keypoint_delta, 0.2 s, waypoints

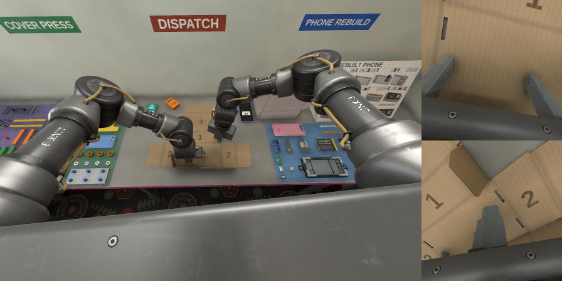R 41 661 384, -5 100 2, 91 5 -42, 0. L -91 716 333, 0 95 32, 100 0 -1, 98. Base. Head -6 60. Camera 733, 0 87 50, 100 0 0

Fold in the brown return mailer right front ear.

R536484444501500501491499487 L500514501504501496495500496 B500500500
